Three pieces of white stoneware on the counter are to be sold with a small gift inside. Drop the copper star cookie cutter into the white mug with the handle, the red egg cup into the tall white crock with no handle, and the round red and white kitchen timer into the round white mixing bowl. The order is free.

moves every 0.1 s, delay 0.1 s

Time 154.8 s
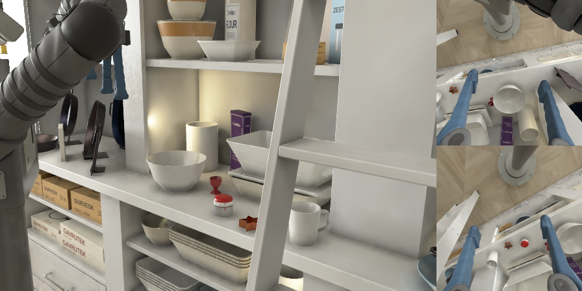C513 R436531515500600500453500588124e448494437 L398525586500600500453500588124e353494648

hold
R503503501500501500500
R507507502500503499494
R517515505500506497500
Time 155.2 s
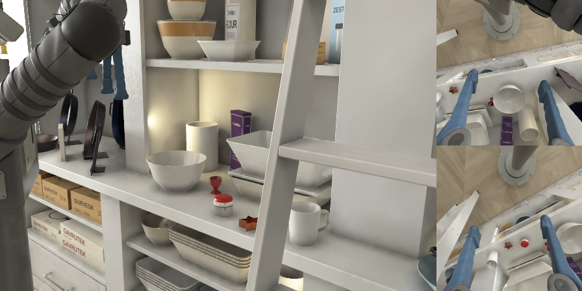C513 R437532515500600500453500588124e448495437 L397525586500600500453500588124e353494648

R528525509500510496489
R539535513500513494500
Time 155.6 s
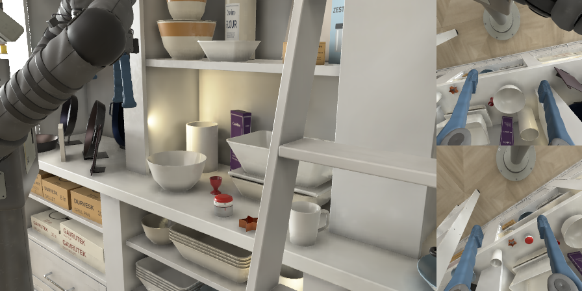C513 R446540518504600500463502593109e452499439 L398525586500600500453500588124e353494648

R553548517501518492496
R554549517501518492500
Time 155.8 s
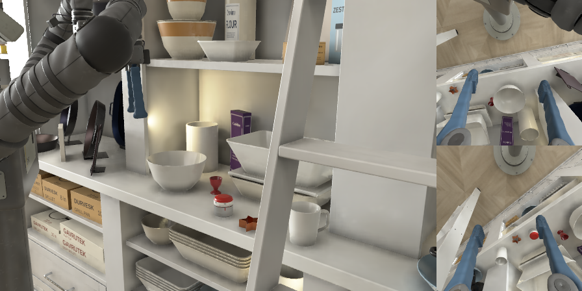C513 R454547521508600499473503596105e455502441 L397525586500600500453500588124e353494648

R554549518501518492496
R554549518500518492500
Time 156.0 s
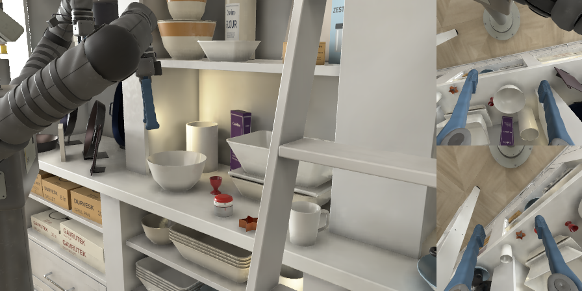C513 R460553523511599498480504598104e456504442 L398525586500600500453500588124e353494648

R554549518500518492497
R554550518500517492500e517529522
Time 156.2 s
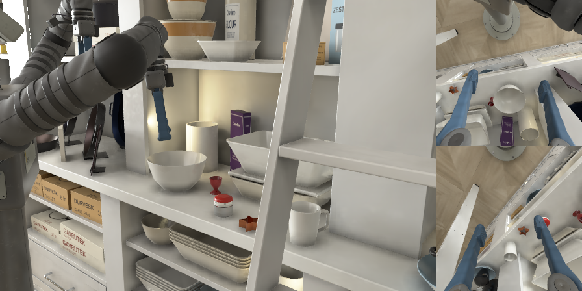C513 R471563526515599496493505600098e460510447 L398525586500600500453500588124e353494648

R553550518501517492500
R553550519501516492500
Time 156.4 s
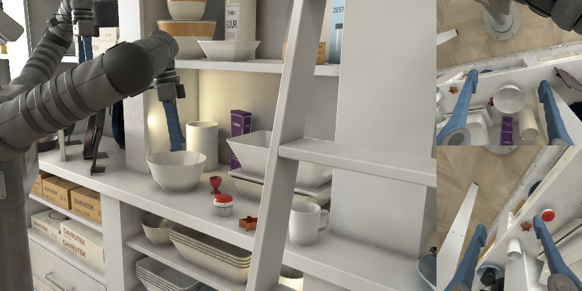C513 R479571529518598495502505600097e463515451 L398525586500600500453500588124e353494648

R553550519501516492496
R553550520500515492500
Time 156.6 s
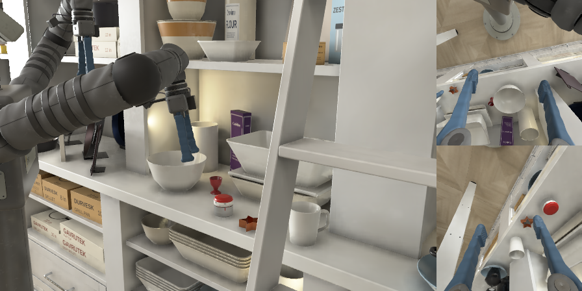C513 R488578532522597493512505599094e465519455 L398525586500600500453500588124e353494648

R552550520500515492500
R552550520500515492500
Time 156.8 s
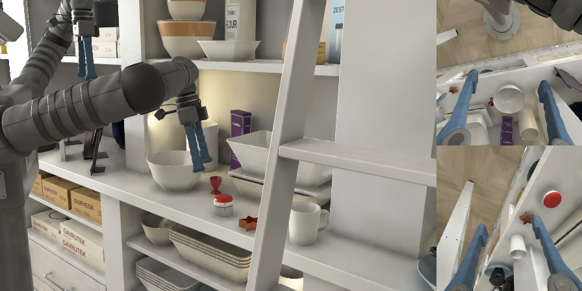C513 R496586535524597491520504598093e466524460 L398525586500600500453500588124e353494648

R552550520501514492500
R550548519501513493500e504538536
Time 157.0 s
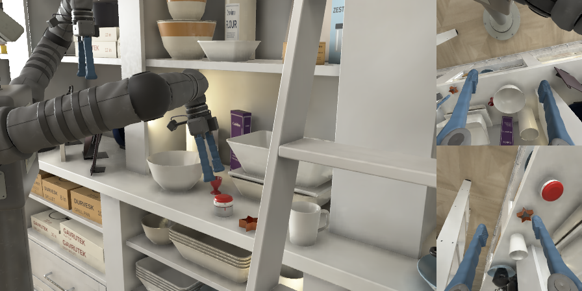C513 R504594538527596488528504596093e467529466 L398525586500600500453500588124e353494648

R547545518501512494500
R539538515501510494500
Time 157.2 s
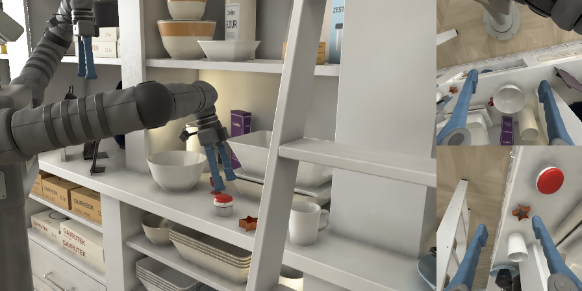C513 R512602541529595487535502594093e468535472 L398525586500600500453500588124e353494648

R529529512501507495500
R518518508500505497500
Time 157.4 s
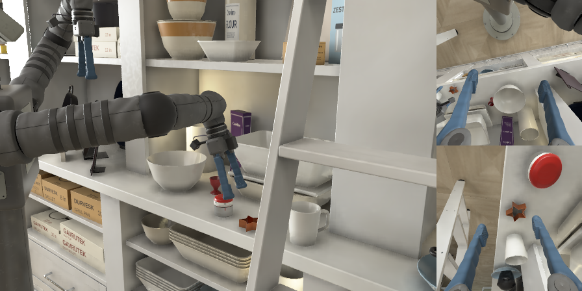C513 R518608544531594485541501591093e468539477 L398525586500600500453500588124e353494648

hold
hold
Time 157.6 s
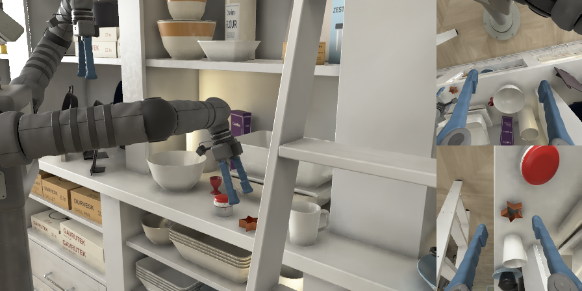C513 R521611545532594484543501590093e467541479 L398525586500600500453500588124e353494648

R501501501501500499500
hold
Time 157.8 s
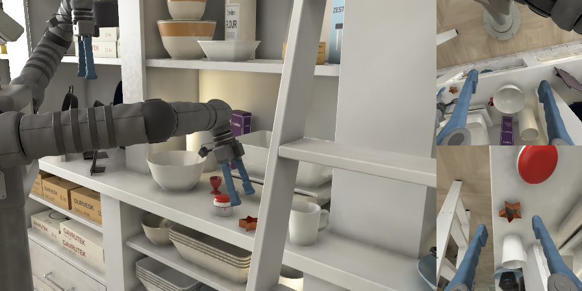C513 R521611545532593484544501590093e467541480 L398525586500600500453500588124e353494648

hold
R500501500500500500497
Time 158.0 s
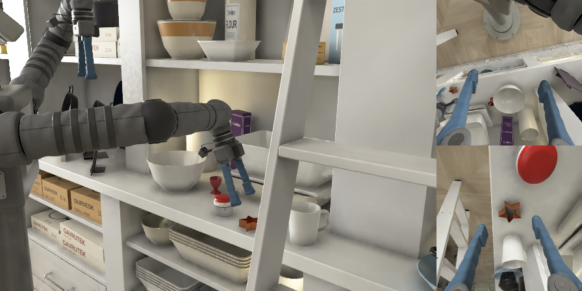C513 R521611545532593484544500590093e467541479 L398525586500600500453500588124e353494648

R502504499
R504510498500500500496
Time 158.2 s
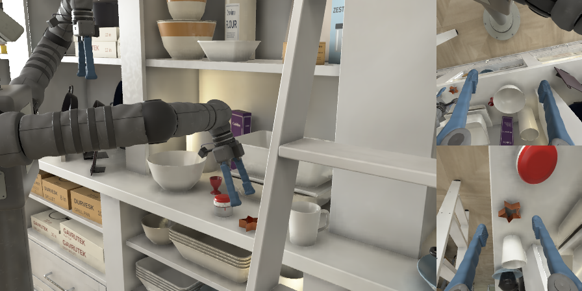C513 R521611545532593485543500590093e467541479 L398525586500600500453500588124e353494648

R508521497
R511531495500500500495
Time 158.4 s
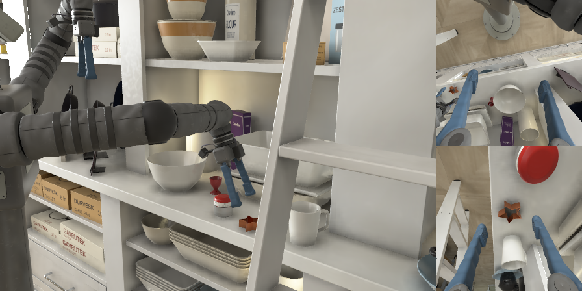C513 R522613545532593484544500590090e467543479 L398525586500600500453500588124e353494648

R513538494
R514539493
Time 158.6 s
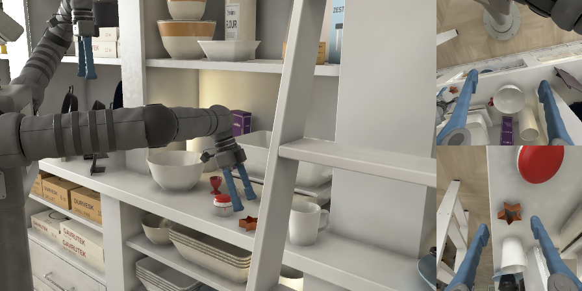C513 R524618544532593484544500590087e468546480 L398525586500600500453500588124e353494648

R512534494
R509525495
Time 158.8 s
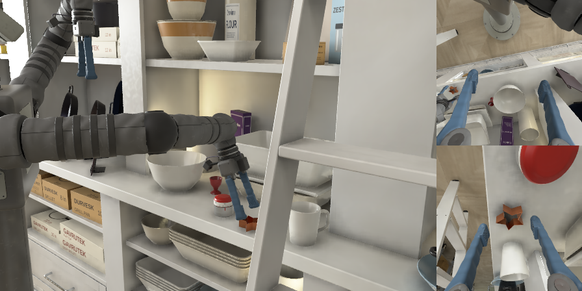C513 R526624543532593484544500590087e467550480 L398525586500600500453500588124e353494648

R506515498
hold
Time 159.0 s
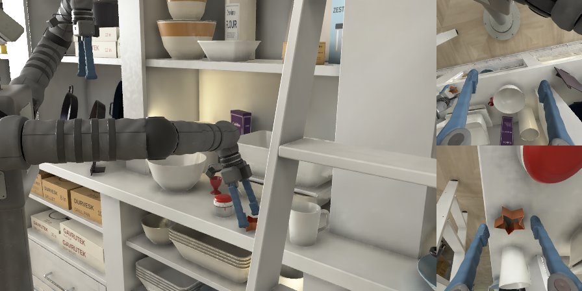C513 R528628542532593484544500590087e467552481 L398525586500600500453500588124e353494648

hold
hold
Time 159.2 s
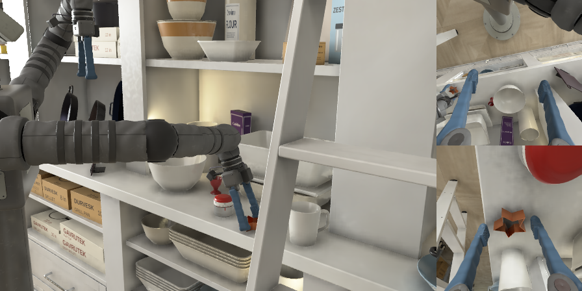C513 R528629542532593484544500590087e467552481 L398525586500600500453500588124e353494648

hold
R500500500500500499460
R500500499500500499460
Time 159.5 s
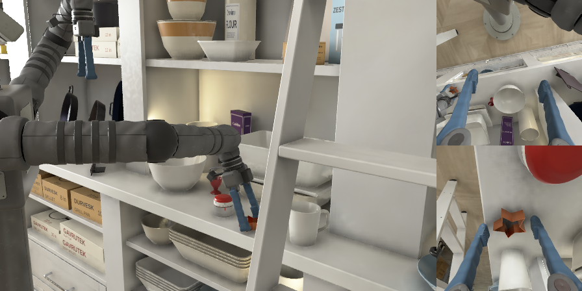C513 R528630542532593484544500590087e467552481 L398525586500600500453500588124e353494648

R500500499500500500460
hold
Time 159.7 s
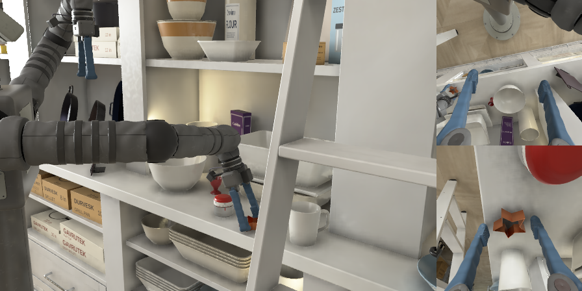C513 R528630542533593484544500590085e467552480 L398525586500600500453500588124e353494648

R500500500500500500469
hold
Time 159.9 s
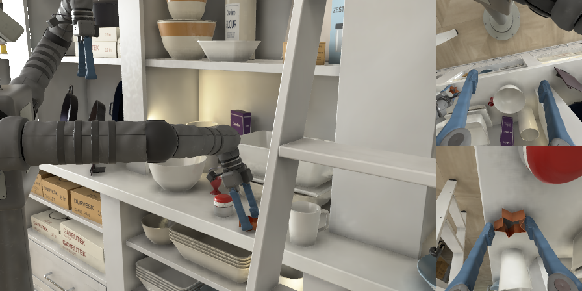C513 R528630542533593484544500590059e467552480 L398525586500600500453500588124e353494648

R500499500
R501494500500499500500
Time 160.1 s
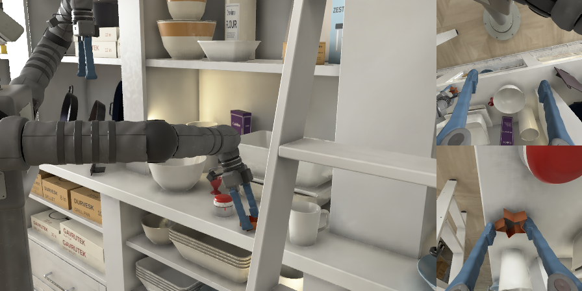C513 R528630542533593484544500590059e467552480 L398525586500600500453500588124e353494648

R502487499
R503475498500497500500
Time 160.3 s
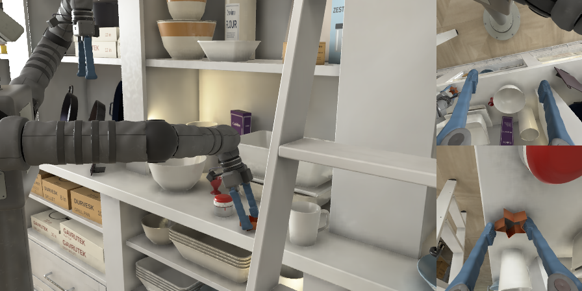C513 R528629542533593484543500590059e468552480 L398525586500600500453500588124e353494648

R505462497500496500500e502481492
R509450495500494500500
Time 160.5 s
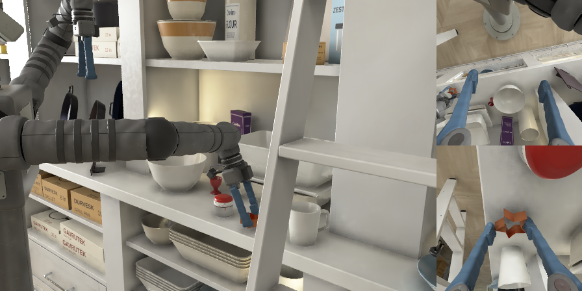C513 R529625542533593485542500591059e468549479 L398525586500600500453500588124e353494648

R514442493500493500500
R521440490500492500500
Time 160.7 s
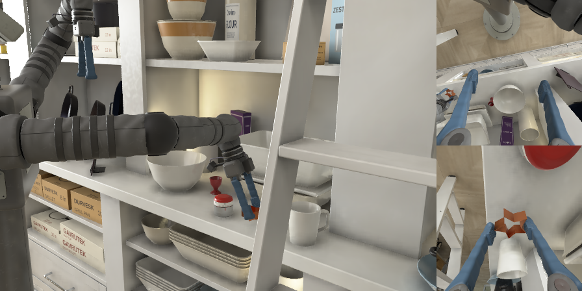C513 R530617541534593486539500592059e468544477 L398525586500600500453500588124e353494648

R528443486500491500500
R538452481500490499500
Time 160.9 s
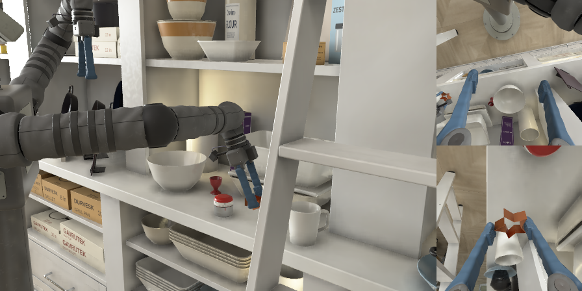C513 R532609540534593487536500593059e468541476 L398525586500600500453500588124e353494648

R547463476500488499500
R553476471500488499500
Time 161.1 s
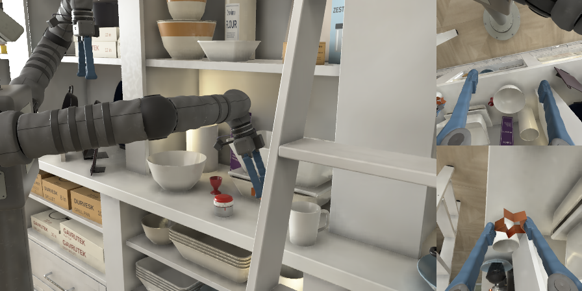C513 R539600536535593490529500596059e468536475 L397525586500600500453500588124e353494648

R555488468500488499500
R552500468499489498500
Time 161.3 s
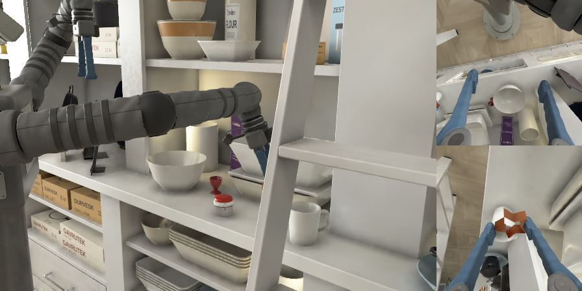C513 R546596533535593492524500597059e467536476 L397525586500600500453500588124e353494648

R546508470499490498500
R535510475500492498500
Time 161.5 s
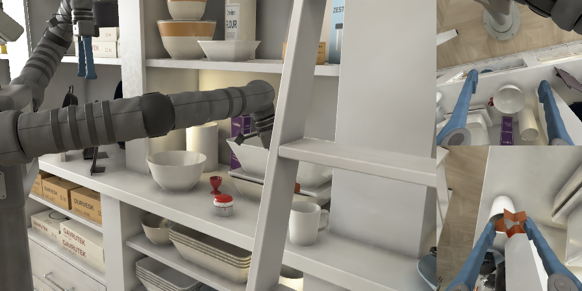C513 R556596527536593494517500599059e467539479 L398525586500600500453500588124e353494648

R524510482
R513507489500497499500
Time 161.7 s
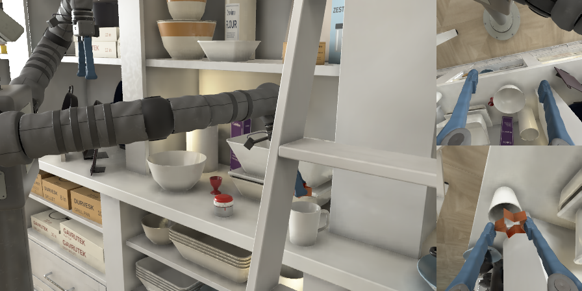C513 R561597523537593496513500599059e467540481 L398525586500600500453500588124e353494648

hold
hold
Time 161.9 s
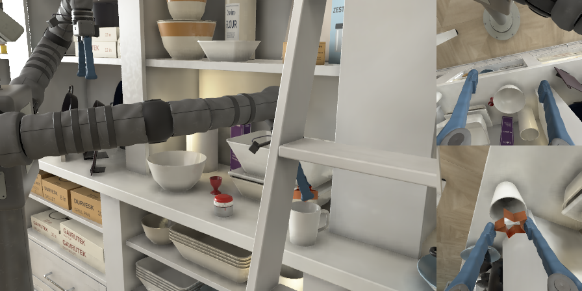C513 R564598521537593497511499599059e467542482 L398525586500600500453500588124e353494648

hold
hold
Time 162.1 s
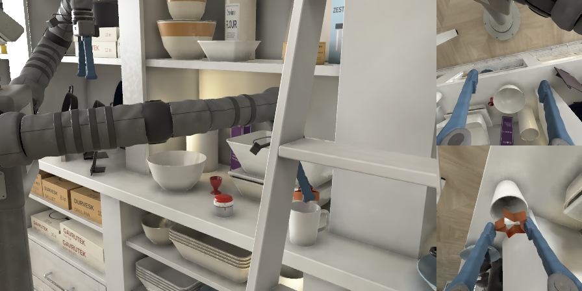C513 R564599521538593497510499599059e467542482 L398525586500600500453500588124e353494648

R499503500
R499506499
R498512498
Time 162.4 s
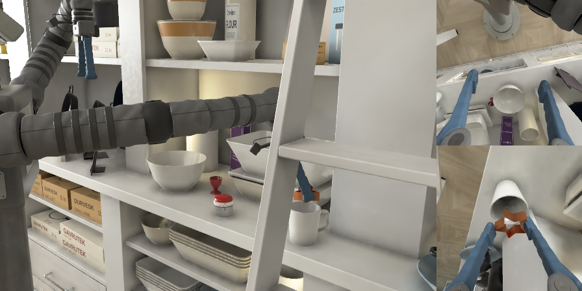C513 R564599521538593497510500599059e467542481 L398525586500600500453500588124e353494648

R498516498500500501500
R499517499
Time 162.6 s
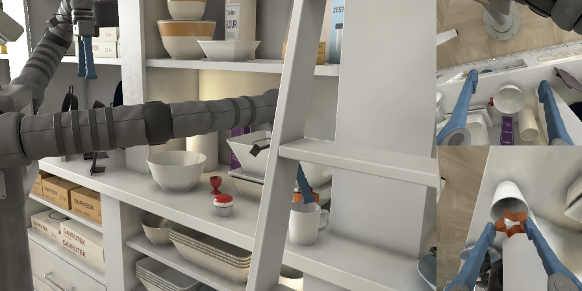C513 R564600520538593496510500599059e467542480 L398525586500600500453500588124e353494648

R499513500500500501519
R499508500
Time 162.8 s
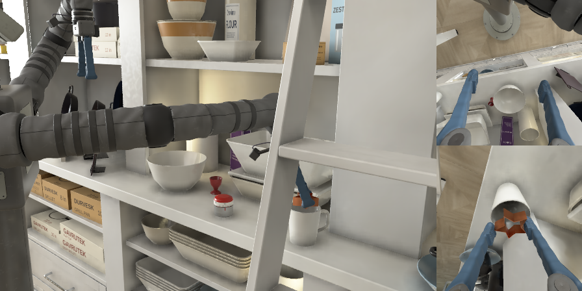C513 R563604520537593496510500599059e467544480 L398525586500600500453500588124e353494648

R500504500
hold
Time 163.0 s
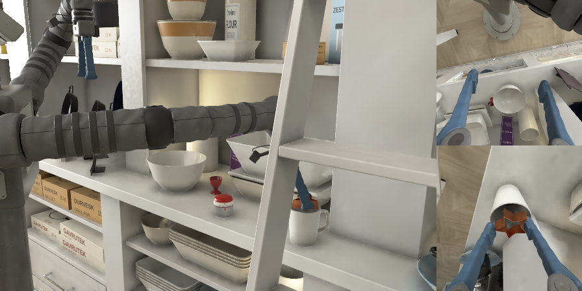C513 R563605520537593496510500599060e467545480 L398525586500600500453500588124e353494648

R500501500
hold
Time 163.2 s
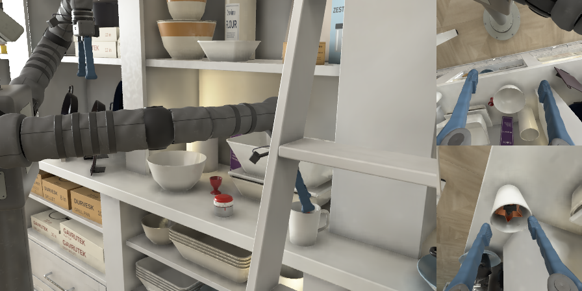C513 R563605520537593496510500599078e467545480 L398525586500600500453500588124e353494648

hold
hold
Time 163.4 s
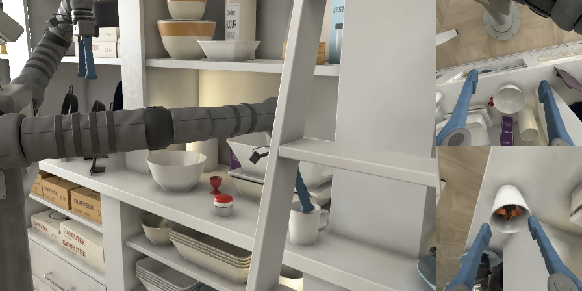C513 R563605520537593496510500599078e467545480 L398525586500600500453500588124e353494648

hold
R500494500 L505504499
R499487500 L511509498500500500495
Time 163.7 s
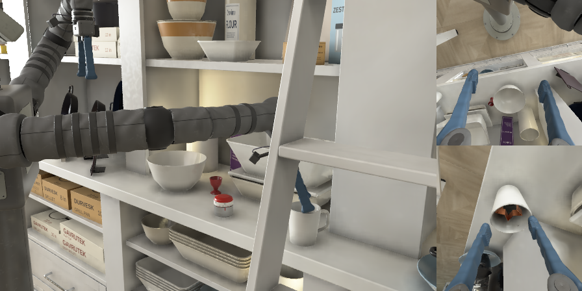C513 R563605520537593496510500599078e467545480 L398525586500600500453500588124e353494648

R492474499500501501500 L522518497500500499500
R483464496500501502500 L532526495501499499491
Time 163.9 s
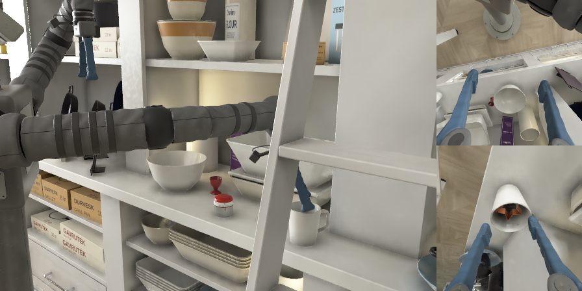C513 R563604520537593496510500599078e467544480 L399526585500600500453500588124e354494648

R468459492500501504500 L543534494
R454462488500501507500e502469446 L550539492501499498488
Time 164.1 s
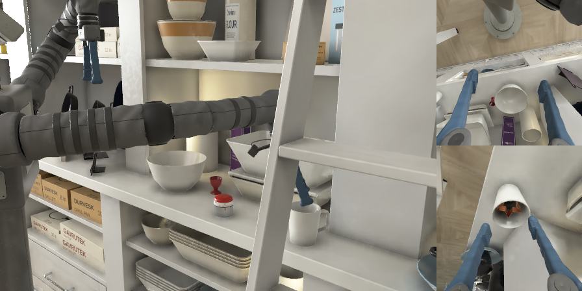C513 R560597520536593496511500599078e468538473 L405531585500600500452500588117e361496648

R443467484501501508500 L554542492
R437470482501501509500 L555544491501500497496
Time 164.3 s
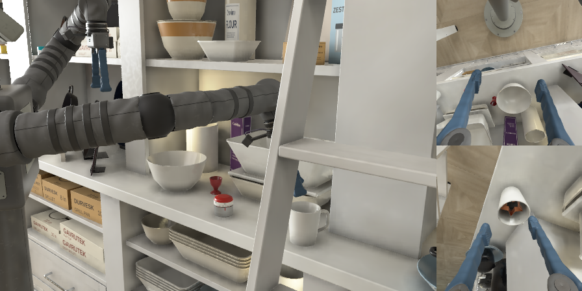C513 R553591518533594496512500599078e468533464 L413537583501600501452499588111e367497647

R434474479501501509500 L556544491
R434477478501500509500 L556545491501499497497
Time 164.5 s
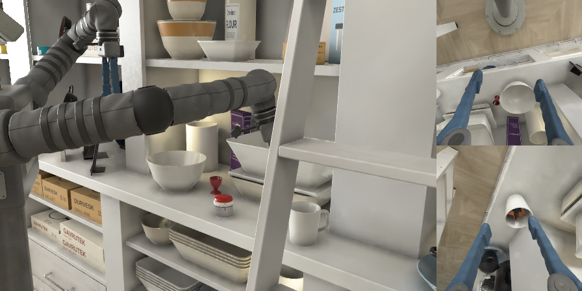C513 R543586515530595497512500599078e467529454 L422544582501600501452499588107e374499646

R437481478501500509500 L557545492501499497500
R443484479500500508500 L557544492501499497497
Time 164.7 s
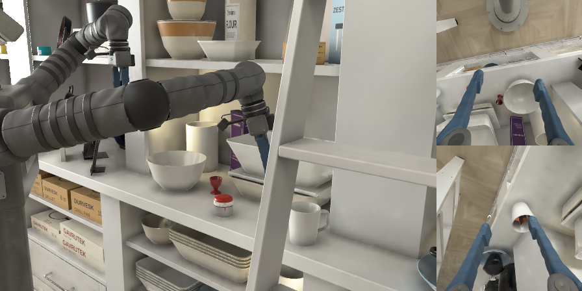C513 R536583513527596497512500599078e467527449 L428549581502600502452499588104e377500645

R455488483500501507500 L557544492
R468492488 L557545491501499497500
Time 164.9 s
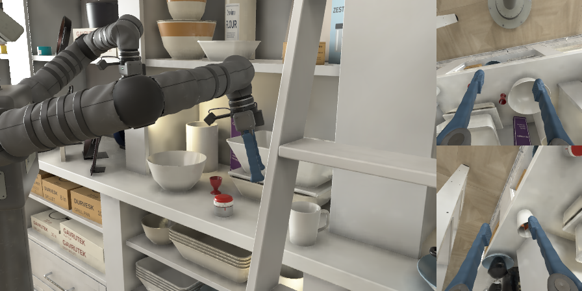C513 R526581509523597497512500599078e465524442 L437556580503600502451499587101e384503643

R481496493 L557545491
L556545491501500497496
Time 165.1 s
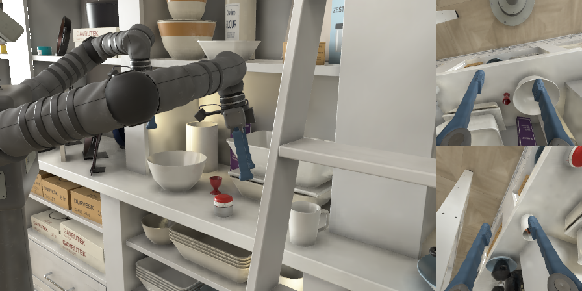C513 R520579507520598497513500599078e463523437 L448565578504600503451499587101e394507639

L556545492501500497500
L556545492501499497500
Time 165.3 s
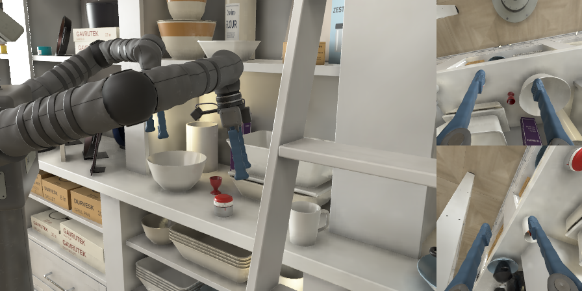C513 R518579506519598497513500599078e463523437 L457572576505600504451499587097e400510636

R499500500 L556545491501499497500
L557545491501499497497
